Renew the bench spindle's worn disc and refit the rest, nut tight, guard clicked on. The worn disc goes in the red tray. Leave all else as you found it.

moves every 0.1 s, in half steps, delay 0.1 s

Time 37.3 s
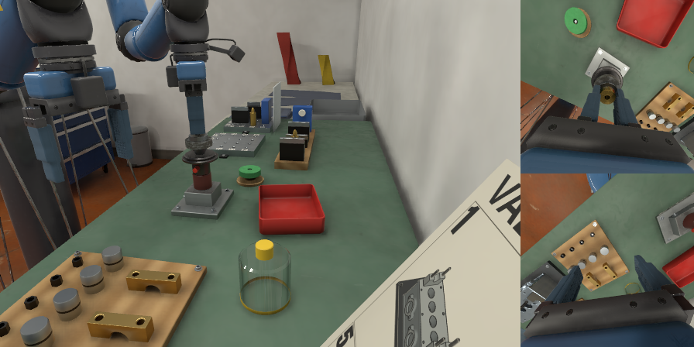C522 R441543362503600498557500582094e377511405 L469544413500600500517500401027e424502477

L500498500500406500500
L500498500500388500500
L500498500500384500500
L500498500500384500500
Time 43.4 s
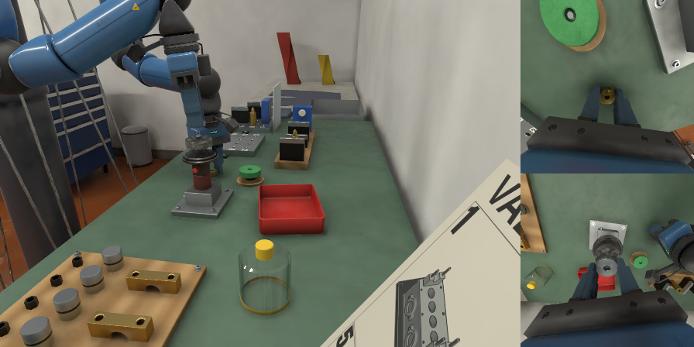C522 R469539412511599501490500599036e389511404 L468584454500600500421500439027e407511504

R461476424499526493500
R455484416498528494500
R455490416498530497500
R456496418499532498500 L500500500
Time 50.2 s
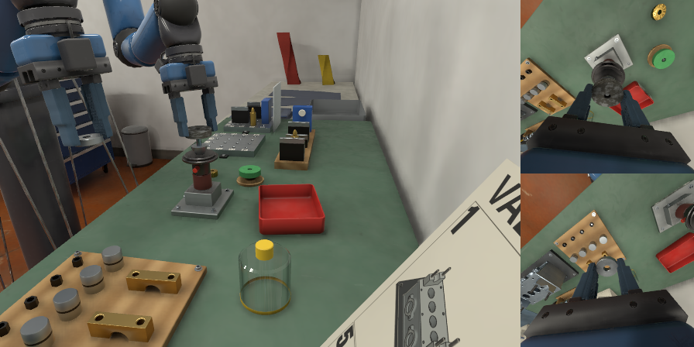C522 R442533361513599491557500582036e375511407 L469544413511598484582500558052e418506485

L547478486500492500500
L574488478500490500500
L592494472500488500500
L601498470500488500500
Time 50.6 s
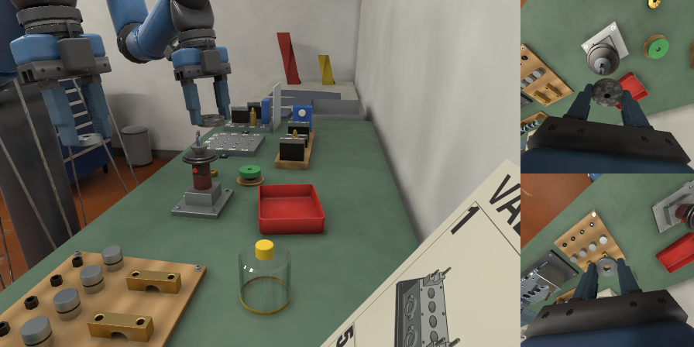C522 R442532361513599491557500582036e375511407 L479539410512598484579500562052e425503479

L601504470499488498500
L596518471499490498500
L588534473499490498500
L570556479499492498500
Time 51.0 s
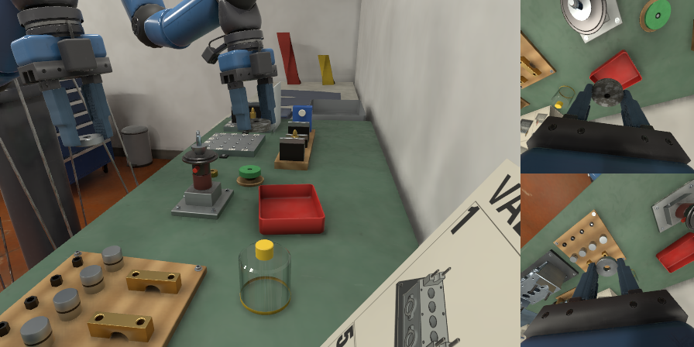C522 R442533361513599491557500582036e375511407 L501541403513598486573500569052e439492469

L552574485
L529574492500498497500
L512562496
L502538499
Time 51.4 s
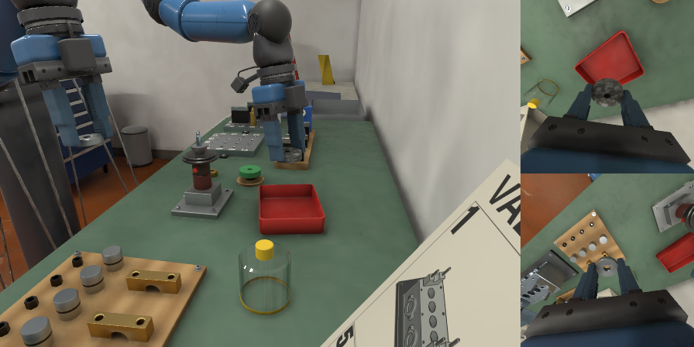C522 R442533361513599491557500582036e375511407 L513555399514598487570500572052e449481462

L497512500
hold
hold
L500500500
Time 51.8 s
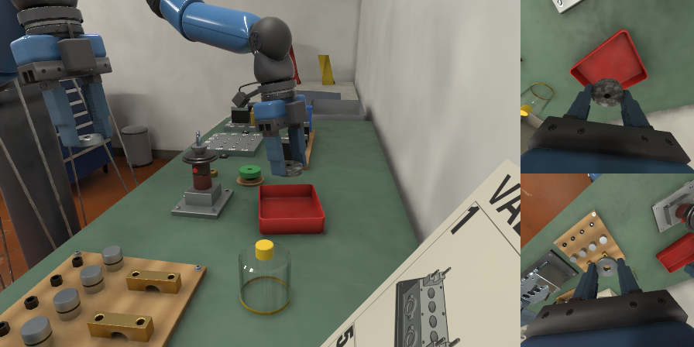C522 R442533361513599491557500582036e375511407 L514560399515598487570499572052e450479461

R500506500e500506500 L500508500e502506499
R500518500e500520500 L500520500e501520502
R500534500e500534500 L500534500e500534500
R500546500e497540502 L500546500e503536498
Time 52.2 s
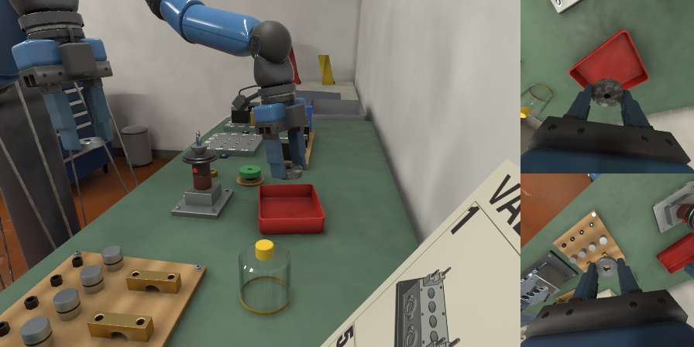C522 R442535361513599491557500582036e375513407 L514562399515598487570499572052e451481461

R498550501e495540504 L500550500e505534496
R500542500e498540501 L500542500e502536499
R500538500e500540500 L500538500e500540500
R498538501e500540500 L500538500e500540500
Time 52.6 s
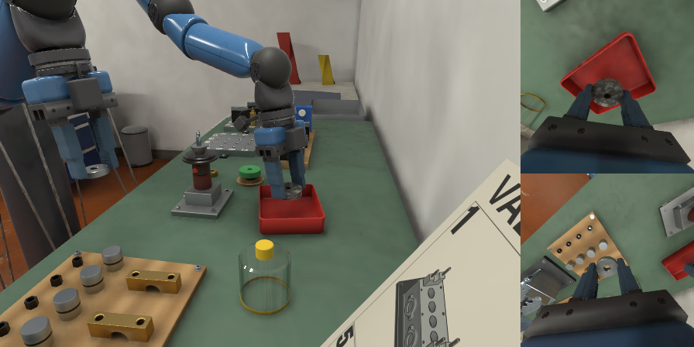C522 R442545361513599491557500582036e375522407 L514573399514598487570499572052e451489460

R498538501e500540500 L500536500e500542500
R500534500e502540499 L500534500e500544503
R500524500e506540495 L498526501e495548506
R500510500e505522496 Le496528505
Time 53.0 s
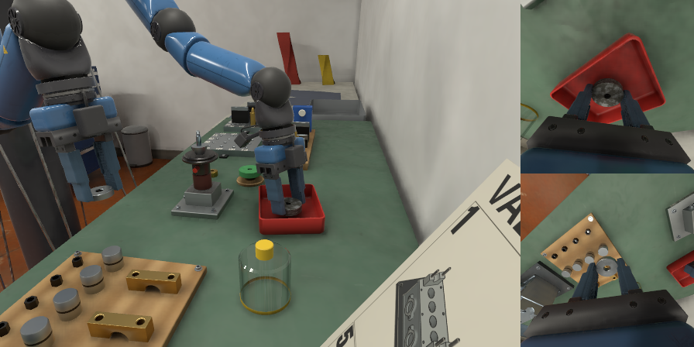C522 R442554361513599491557500582036e375531407 L514581399515598487570499572052e451498460

Re502506499 L500500500
hold
hold
hold
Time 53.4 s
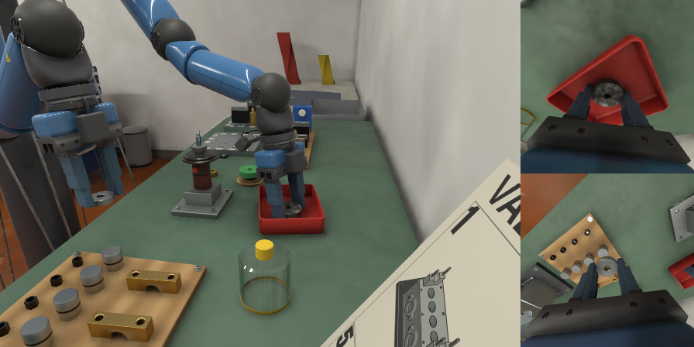C522 R442555361513599491557500582036e376534407 L514583399514598487570499572052e451502461

L500500500498500501515
L500500500498500501511
hold
hold
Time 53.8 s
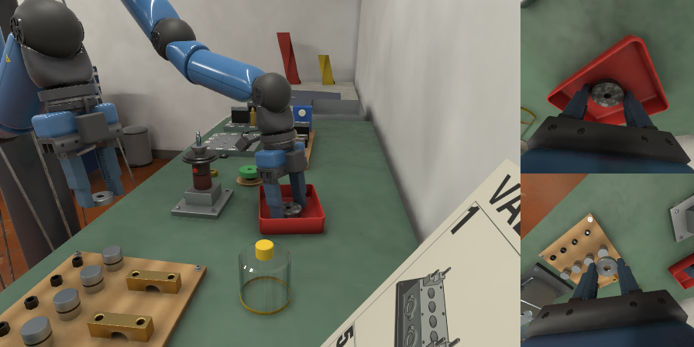C522 R442555361513599491557500582036e375534407 L514583399514598486570500572066e451502461

hold
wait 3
R500496500 L498496501
R498484501e500484500 L498484501e499484498
R498468501e498466501 L500470500e500462497
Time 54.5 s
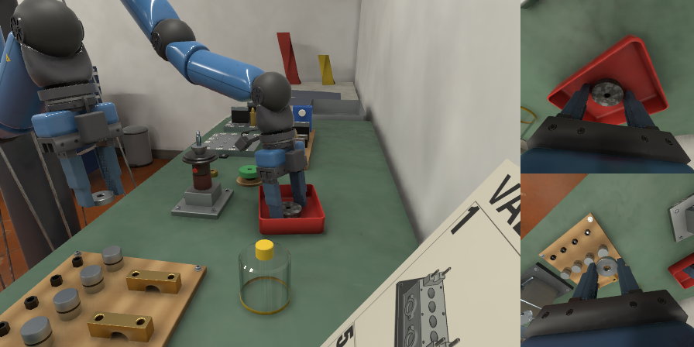C522 R442555361513599491557500582036e376534407 L514582399514598486570500572063e450502461

R500456500e500458500 L500456500e500458500
R500448500e505460496 L498446501e495466504
R498448501e505460496 L498450501e497464502
R498456501e502460499 L498458501e500460500
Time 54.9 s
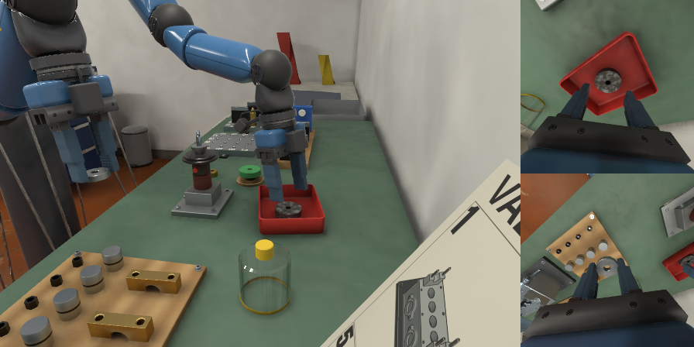C522 R442544361513599491557500582036e376526406 L514572399514598486570500572063e450495461

R500462500e498460501 L500462500e500458497
R500464500e498460501 L500462500e500458497
R500464500e498460501 L500462500e500458497
R498470501e495460504 L500470500e504454495
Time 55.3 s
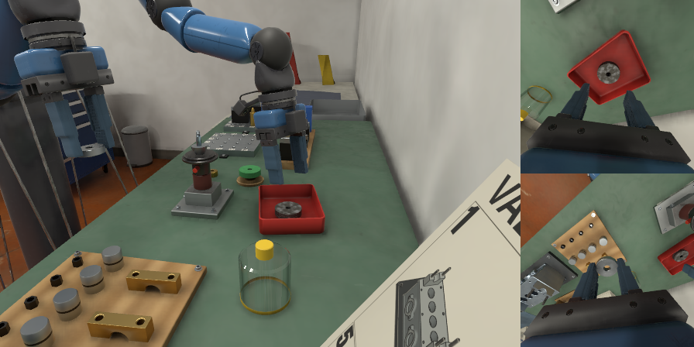C522 R442535361513599491557500582036e376516406 L514563399514598486570500572063e450486461

R498484501e495474504 L500484500e504468495
L498496501
hold
hold
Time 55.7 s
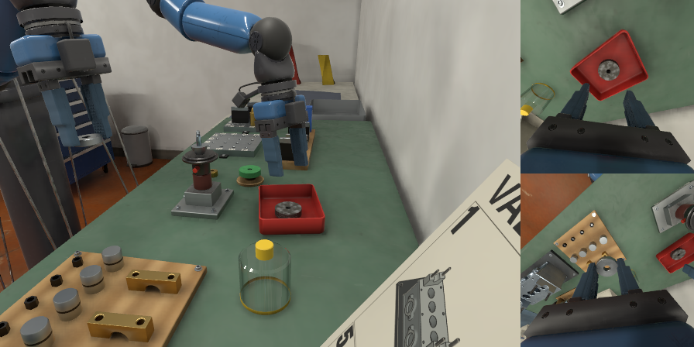C522 R442533361513599491557500582036e375511407 L513560399514598486570500572063e451479461

hold
L491500525502498503514
L480500553505496504500
L472500575506492505500
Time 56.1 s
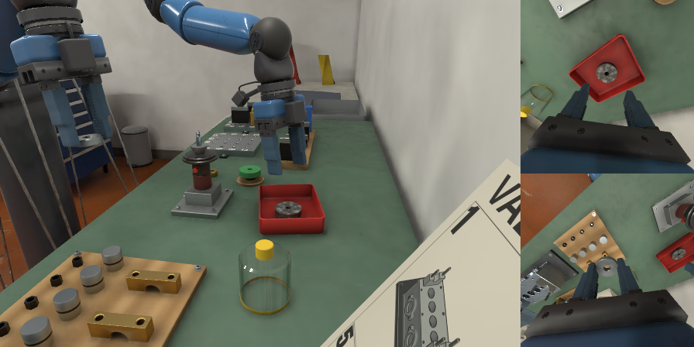C522 R442533361513599491557500582036e375511407 L512560403513598487569500572063e450482462

L469500587506490508500
L464502591507492509500
L462502591509492511500
L456500587509490511500
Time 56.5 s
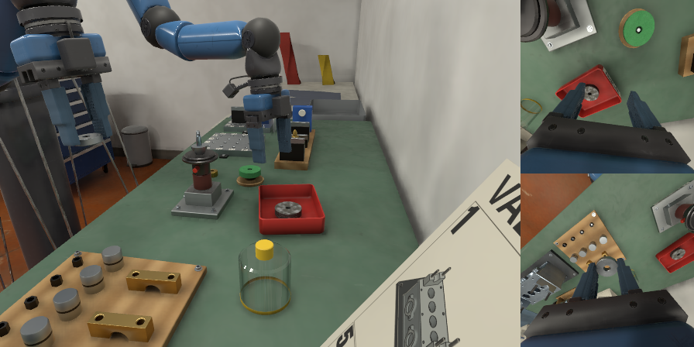C522 R442532361513599491557500582036e375511407 L505560421508599493564500576077e441495475

L451502584507492509500
L448514570509494508500
L452528555508496507500
L467540533504498505500
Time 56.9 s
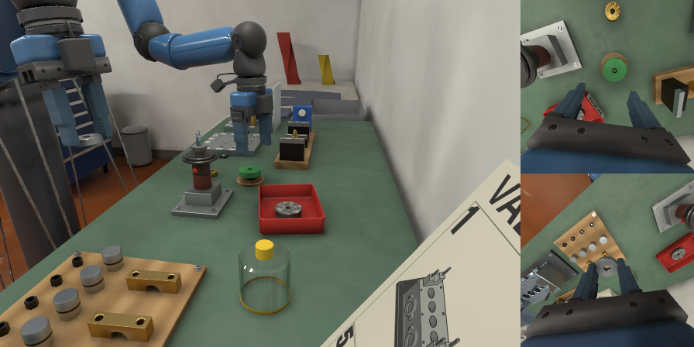C522 R442532361513599491557500582036e375511407 L495562438502600499560500580077e431503486

L485542517
L495526506501500502500
L500508500
hold
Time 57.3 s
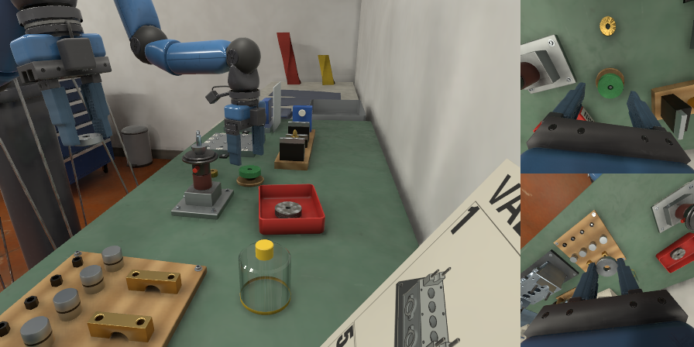C522 R442532361513599491557500582036e375511407 L492569442500600500560500580077e428505489

hold
L498500501
hold
hold
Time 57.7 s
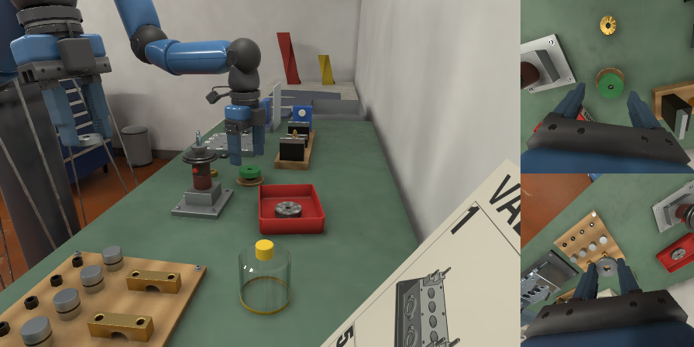C522 R442532361513599491557500582036e375511407 L492570441500600500560500580077e428505489

hold
L502518506
L504538512500498500500
L505544509
L502538503
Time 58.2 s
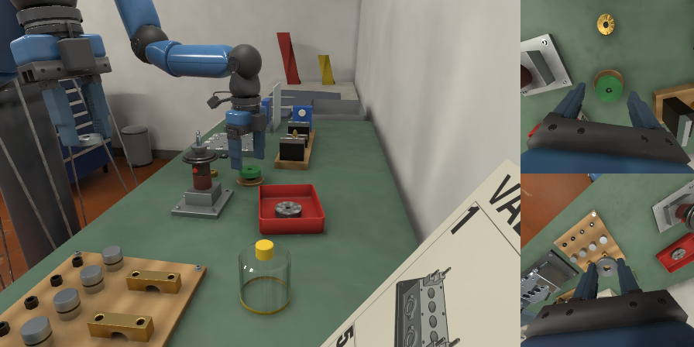C522 R442532361513599491557500582036e375511407 L492574443500600500559500581077e428505489

L500524500
hold
hold
hold
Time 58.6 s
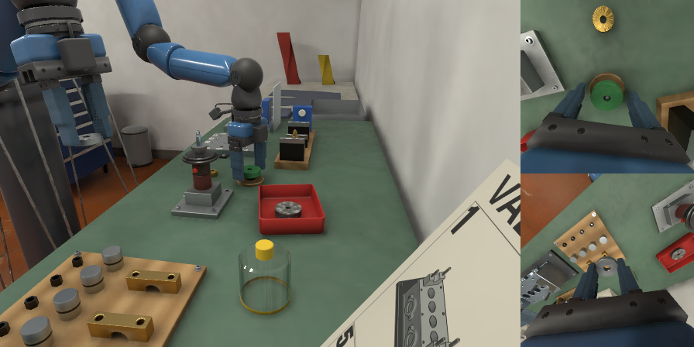C522 R442532361513599491557500582036e375511407 L492579443500600500559500581077e429504489

L498500501500500500466
hold
L500498500
hold
hold
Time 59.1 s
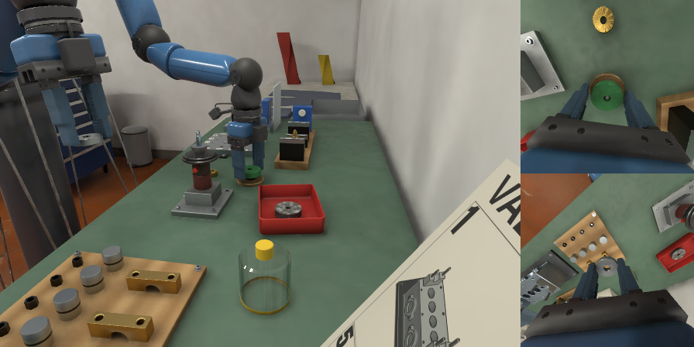C522 R442532361513599491557500582036e375511407 L492579443500600500559500581057e429504489

L500500500
L500498500
L500484500
L500466500
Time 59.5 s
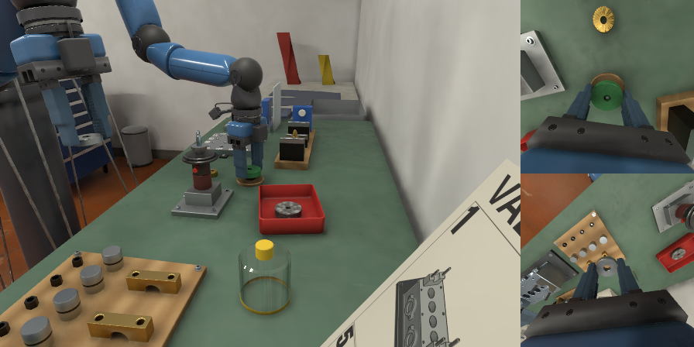C522 R442532361513599491557500582036e375511407 L492579443500600500559500581053e429504489

L498446501
L498428501
L498410497
L494398492
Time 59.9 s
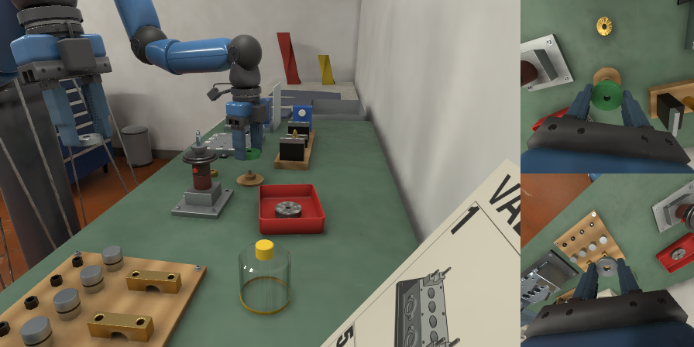C522 R442532361513599491557500582036e375511407 L492565443500600500559500581053e427505490

L483400478501506502500
L468412459501514502500
L452436438500520500500
L441460424500524500500
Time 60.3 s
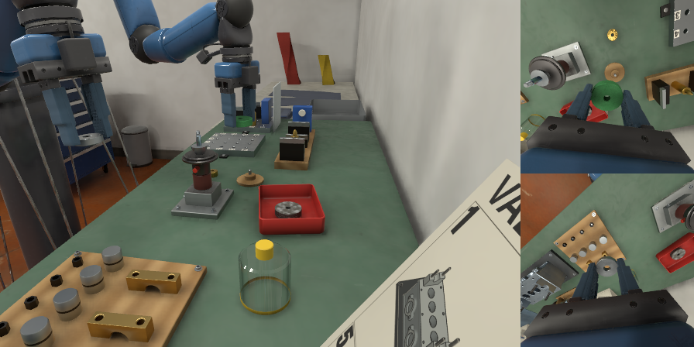C522 R442532361513599491557500582036e375511407 L487545436500600500564500577053e428505488

L435480416501526502500
L435494416500526500500
L445500429498522501500
L460500448498516501500
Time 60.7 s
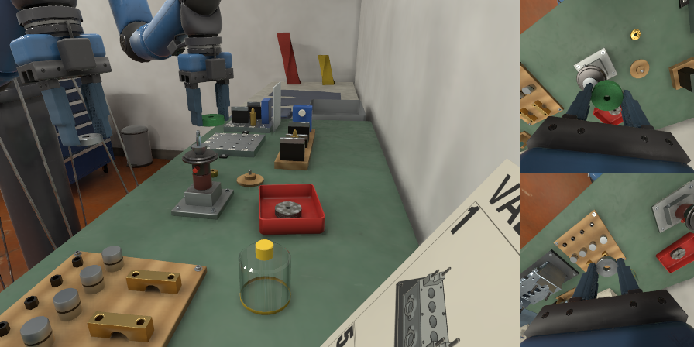C522 R442532361513599491557500582036e375511407 L473541419500600501578499563053e425503480

L478498472498510501500
hold
hold
hold
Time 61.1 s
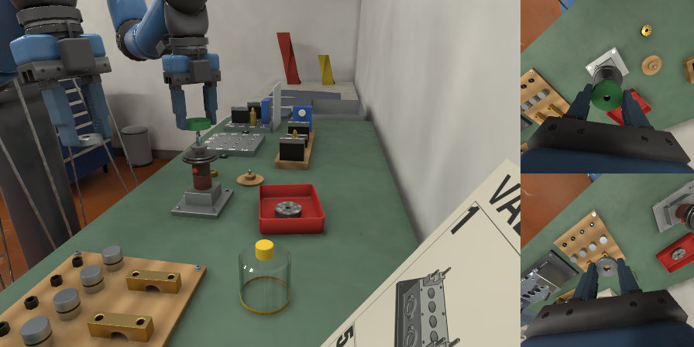C522 R442532361513599491557500582036e375511407 L469541413500600500582500558053e424502476

L500512503
L497524502
L498528501
L500528500
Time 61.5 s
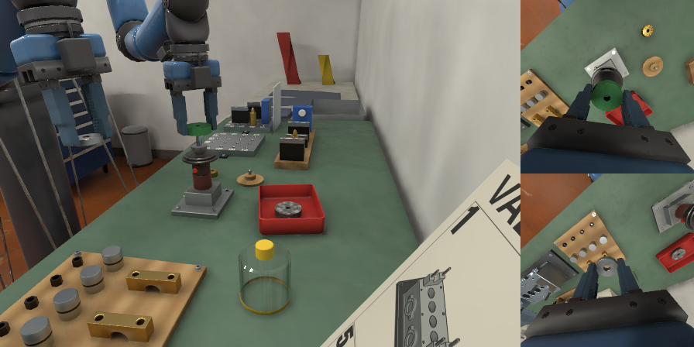C522 R442532361513599491557500582036e375511407 L469545414499600500582500558053e424502477

L501528502
L500526500
L500516500
hold
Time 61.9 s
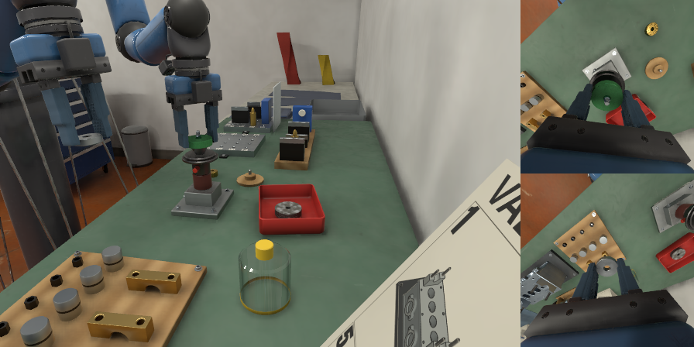C522 R442532361513599491557500582036e375511407 L469551414499600500582500558053e423503478

hold
L500502500500500500523
hold
hold
hold
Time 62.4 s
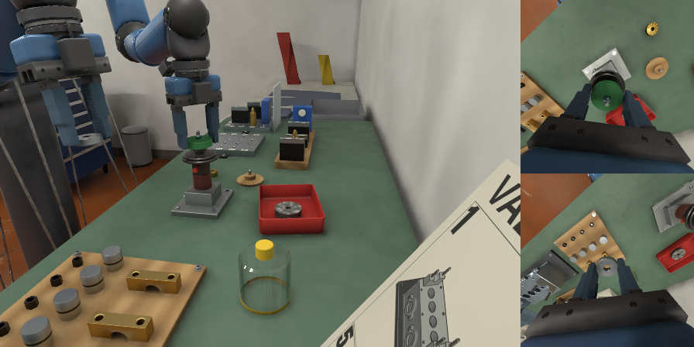C522 R442532361513599491557500582036e375511407 L469551414500600500582500558064e423503478

hold
hold
L498488501
L498470501
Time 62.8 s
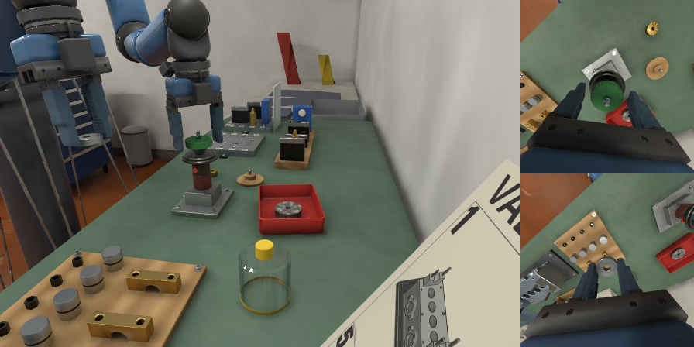C522 R442532361513599491557500582036e375511407 L469551414500600500582500558076e423503478

L500460500
L500456500
L499462508500486500500
L500474523500462500500
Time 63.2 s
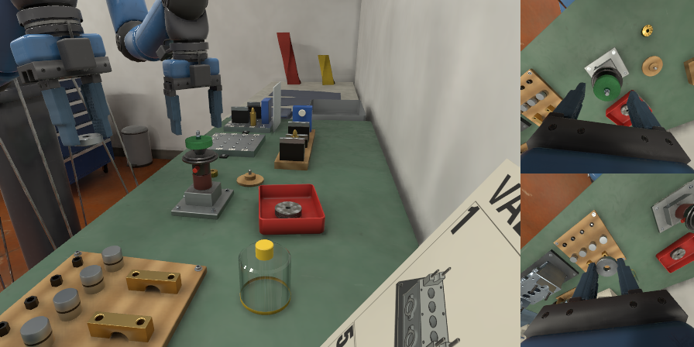C522 R442532361513599491557500582036e375511407 L468542414500600500581500559076e424503477

L499486541500434500500
L499492557499410498500
R506498511500496500500 L498496565497398500500
R516498531500486500500 L499496564494394499500
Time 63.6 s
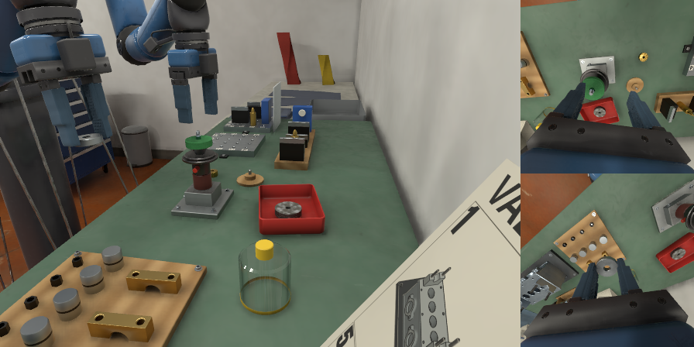C522 R442532361513599491556500583036e375511407 L468539424501600499537501593076e421505483

R526500550500478500500 L499500564494392499500
R533500565500472500500 L499504564494392499500
R538498572500470500500 L498508560498392501500
R539498573502468499500 L497516558501392504500
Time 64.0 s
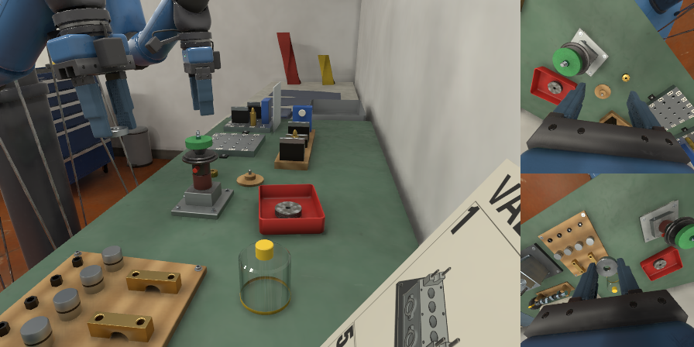C522 R448532373514599493541501591036e375511406 L468540438503600496456505590076e415509494

R540500575502468499500 L498526552502392506500
R542502577500468500500 L497536548502392506500
R543504581501466502500 L499552541504392505500
R545506584501466502500 L500570533501394502500
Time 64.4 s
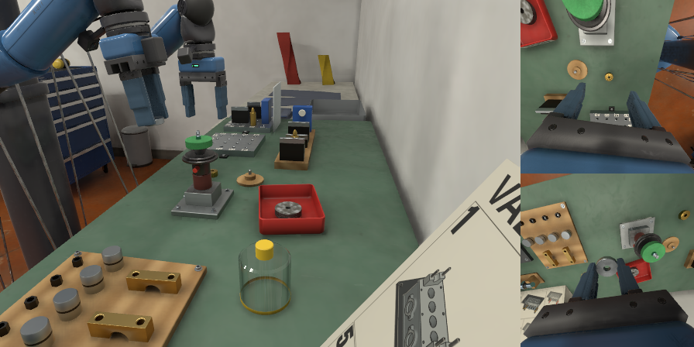C522 R457533390515599496517501599036e377511404 L468546449501600499404501527076e411510500

R543512585502470503500 L500586523500402500500
R542518584502472506500 L499594511500412500500
R536526569501476507500 L498588504499428498500
R524534547502484506500 L500572500499446498500
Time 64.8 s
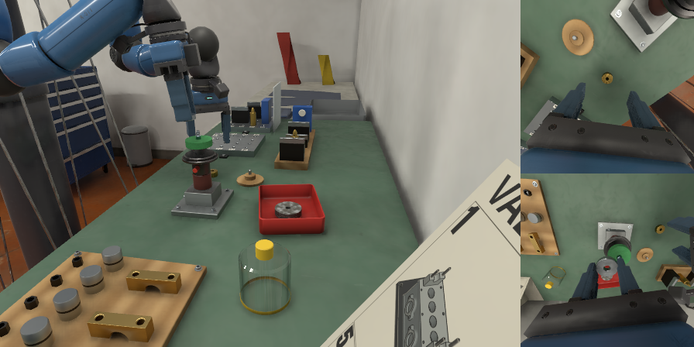C522 R467536409512599500494501600036e386511403 L468566454499600500410500457076e407511504

R512528526502492503500 L500546500500466500500
R505512509 L499518498499486498500
hold
hold
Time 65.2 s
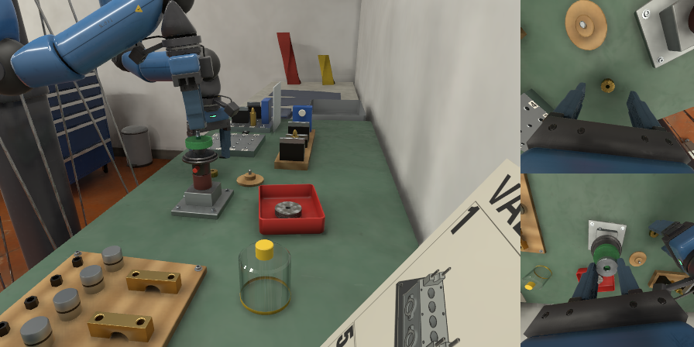C522 R469541414510600501489500599036e389511404 L468574454500600500421500439076e406511505

hold
hold
hold
hold
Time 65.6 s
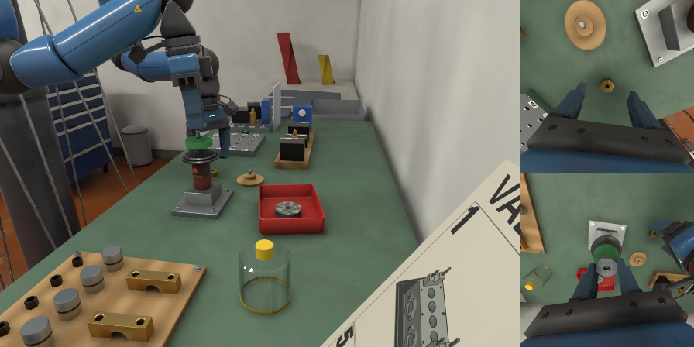C522 R469541414510600501489500599036e389511404 L468574454500600500421500439076e406511505

R502512499 L500520500501500502470
R502524499 L500540500
R500528500 L500544500
R500524500 L500538500
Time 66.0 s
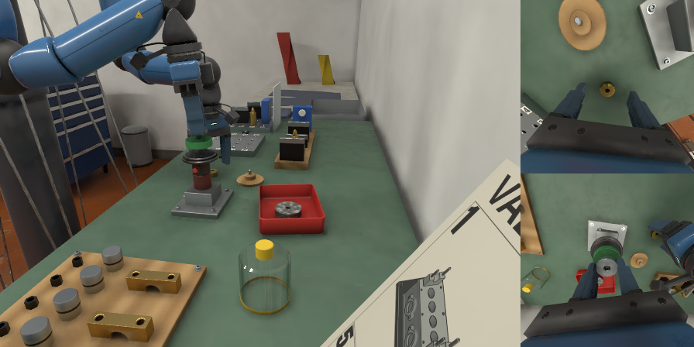C522 R470545413510600501489500599036e389511404 L468580454499600500421500439076e407511504

R500514500 L500522500
L500506500
hold
hold
hold
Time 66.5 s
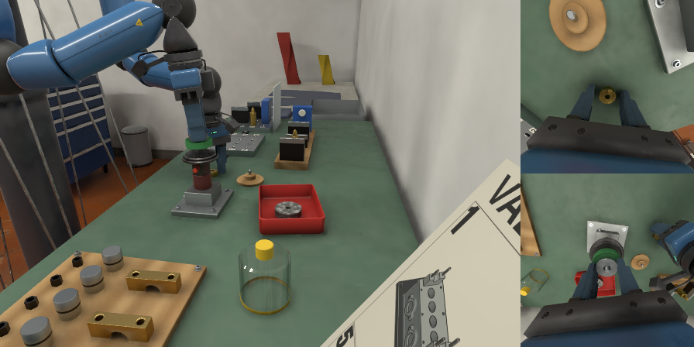C522 R470547413510600501489500599036e388511404 L468584454500600500421500439046e407511504

hold
R500502500500500500540 L500500500500500500470
R500502500500500500540
R500502500500500500540
R500502500500500500540
R500500500500498500540
